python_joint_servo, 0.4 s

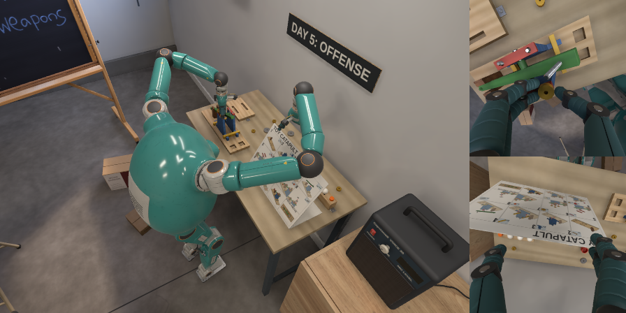R joints 110 73 -66 98 111 -105 -36, 453 -239 339, 0 0 -100, 0 100 0, 126, tips 0 -75 146, 12 74 147, -12 74 147. L joints 112 77 -95 119 -78 76 -65, 416 229 179, 2 3 -100, -61 -79 -4, 22, tips 0 19 145, 12 -20 147, -12 -20 146. Torso joints 463. Base. Camera -309 -760 1204, 42 51 -75, 77 -64 -1
right.servo_j([1.918, 1.278, -1.154, 1.716, 1.932, -1.841, -0.634])
right.gripper.move(0.126)
right.move_thumb(0.000, -0.075, 0.146)
right.move_index(0.012, 0.074, 0.147)
right.move_middle(-0.012, 0.074, 0.147)
left.servo_j([1.962, 1.344, -1.659, 2.080, -1.367, 1.333, -1.133])
left.gripper.move(0.022)
left.move_thumb(0.000, 0.019, 0.145)
left.move_index(0.012, -0.020, 0.147)
left.move_middle(-0.012, -0.020, 0.146)
torso.move(0.463)
base.move(0.000, 0.000, 0.000)

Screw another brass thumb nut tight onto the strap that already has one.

right.servo_j([1.914, 1.277, -1.156, 1.714, 1.931, -1.839, -0.635])
left.servo_j([1.982, 1.324, -1.692, 2.047, -1.335, 1.332, -0.325])
left.move_thumb(0.000, 0.018, 0.145)
left.move_index(0.012, -0.020, 0.146)
left.move_middle(-0.012, -0.019, 0.146)
